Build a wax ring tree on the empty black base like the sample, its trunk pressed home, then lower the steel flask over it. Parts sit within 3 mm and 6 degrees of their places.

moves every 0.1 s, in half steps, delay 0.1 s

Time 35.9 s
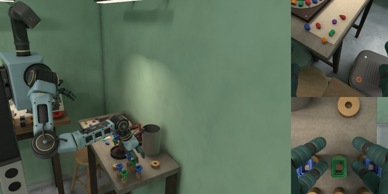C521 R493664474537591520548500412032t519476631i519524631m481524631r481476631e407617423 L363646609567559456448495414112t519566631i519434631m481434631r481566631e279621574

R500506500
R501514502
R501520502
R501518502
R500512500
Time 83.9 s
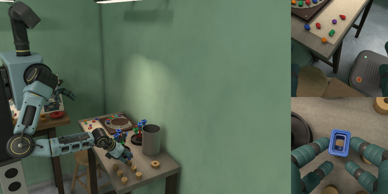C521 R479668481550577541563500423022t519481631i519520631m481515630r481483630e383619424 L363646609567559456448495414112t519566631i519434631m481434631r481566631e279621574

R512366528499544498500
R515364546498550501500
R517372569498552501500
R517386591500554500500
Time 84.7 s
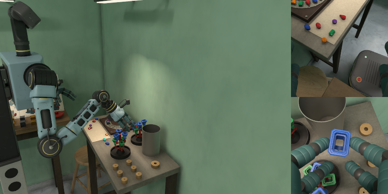C521 R483634503563577508515498401022t519481631i519520631m481515630r481483630e409633452 L363646609567559456448495414112t519566631i519434631m481434631r481566631e279620574

R500496649500550500500e562496672
R498510650500550500500e523488682
R502530645499550498500e482480686
R504546637499548498500e460468680
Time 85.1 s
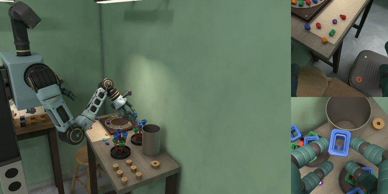C521 R484634526562578489486497401022t519481631i519520631m481515630r481483630e415632481 L363646609567559456448495414112t519566631i519434631m481434631r481566631e279621574

R503560615499540498500e464464640
R505570590499530498500
R506570554502518499500
R506562525
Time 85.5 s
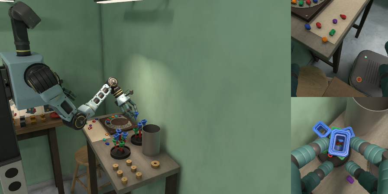C521 R484643545559577473463496407022t519481631i519520631m481515630r481483630e411626501 L363646609568559456448495414112t519566631i519434631m481434631r481566631e279621574

R505542507
hold
hold
hold
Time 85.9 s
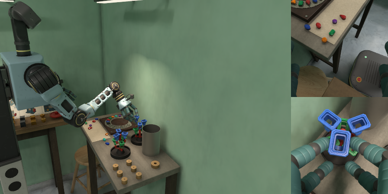C521 R485649547558577473461497408022t519481631i519520631m481515630r481483630e411626501 L363646609567559456448495414112t519566631i519434631m481434631r481566631e279621574

hold
hold
hold
R499500496
R501500494
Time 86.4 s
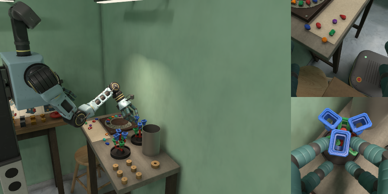C521 R485649547558577473461497408022t519481631i519520631m481515630r481483630e411626501 L363646609567559456448495414112t519566631i519434631m481434631r481566631e279621574

hold
hold
hold
R498502494498500501500
R498504494497500502500
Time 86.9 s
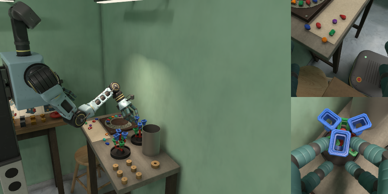C521 R485650547558577473461497408022t519481631i519520631m481515630r481483630e411626501 L363646609567559456448495414112t519566631i519434631m481434631r481566631e279621574

R498508494
R499510496
R498512497
R498516497
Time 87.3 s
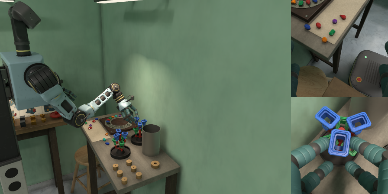C521 R485651547557577472461495408022t519481631i519520631m481515630r481483630e411626501 L363646609567559456448495414112t519566631i519434631m481434631r481566631e279621574

R498518497
R500516497
R500512497
R500508497
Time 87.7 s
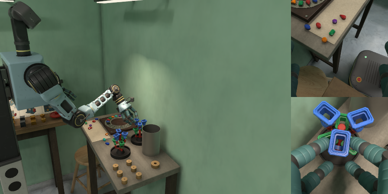C521 R485654547557577472461495408022t519481631i519520631m481515630r481483630e410626501 L363646609568559456448495414112t519566631i519434631m481434631r481566631e279621574

hold
hold
hold
hold
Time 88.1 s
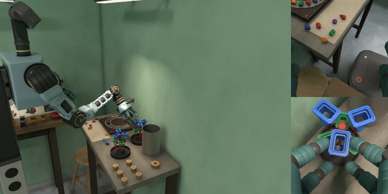C521 R485654547557577472461495408022t519481631i519520631m481515630r481483630e410627500 L363646609568559456448495414112t519566631i519434631m481434631r481566631e279621574

Rt500501500i500498499
Rt500499500i500499500
Rt500498500i500502500m500502500r500498500
Rt500497500i500504500m500504500r500496500
hold
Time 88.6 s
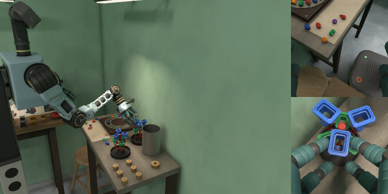C521 R485654547557577472461495408025t519479631i519521631m481516630r481483630e410627500 L363646609567559456448495414112t519566631i519434631m481434631r481566631e279621574

Ri500502500m500504500
Rt500499500m500504501r500497501
hold
R499488496500492500500m500503501
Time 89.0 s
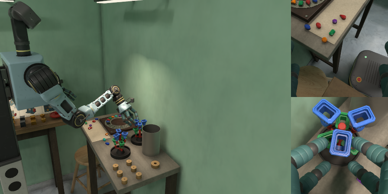C521 R485654547557577472461495408029t519478631i519523631m481521630r481479630e410627500 L363646609568559456448495414112t519566631i519434631m481434631r481566631e279621574

R498468494499480498500
R495446489499468496500r500499500
R491430484499460496500
R491424480501456494500t500488500i500511500m500512500r500488500e500520451
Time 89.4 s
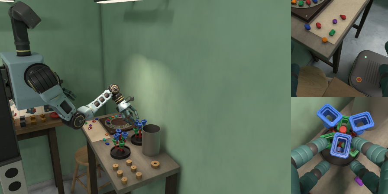C521 R485649546561576479472496404030t519477631i519523631m481523631r481478631e409629496 L363646609567559456448495415112t519566631i519434631m481434631r481566631e279621574

R492420474501454494500t500476500i500523500m500524500r500476500
R493422469501452494500t500467500i500534500m500534500r500466500
R495424462501452494500t500468500i500534500m500534500r500466500
R499426457501452494500i500525499m500524499r500476499
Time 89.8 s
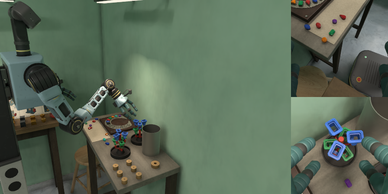C521 R483636543566575496498497400080t519450632i519547632m481547632r481453632e409632488 L363646609568559456448495415112t519566631i519434631m481434631r481566631e279620574

R501430450501452494500t500489499r500486499
R509438443501452494500i500505499e519508437
R514446436501454494500e520504432
R522458431502454496500
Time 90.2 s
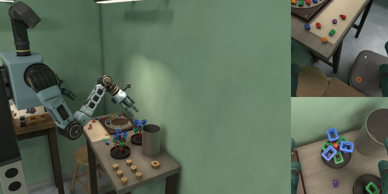C521 R484625535567573515525497403112t519435631i519566631m481565631r481434631e412633478 L363646609568559456448495415112t519566631i519434631m481434631r481566631e279621574

R529468426504454495500m500501500
R536482423504452495500
R541494422504452495500
R543506426505452497500
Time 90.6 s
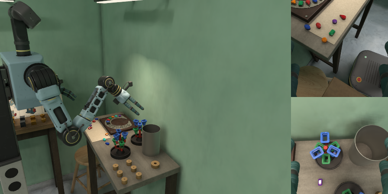C521 R489621524562571534550498413112t519434631i519566631m481566631r481434631e413633466 L363646609568559456448495415112t519566631i519434631m481434631r481566631e279620574

R545518429505454497500
R546526433505454497500
R547532438505454497500
R546538441505452497500
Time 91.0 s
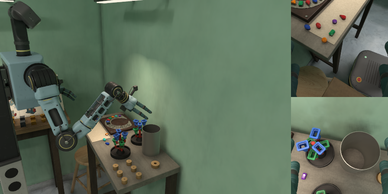C521 R496624514552569551571498430112t519434631i519566631m481566631r481434631e414632456 L363646609568559456448495415112t519566631i519434631m481434631r481566631e279620574

R546546443506452498500
R545552449506454498500
R541556454506454498500
R535556466506456498500
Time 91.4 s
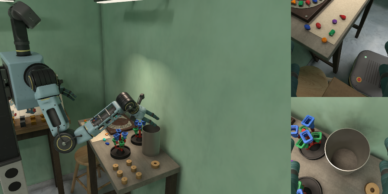C521 R503631505537566565587500451112t519434631i519566631m481566631r481434631e418629450 L363646609568559456448495414112t519566631i519434631m481434631r481566631e279620574

R526552482505462497500
R517540493503472498500
R507524500
hold
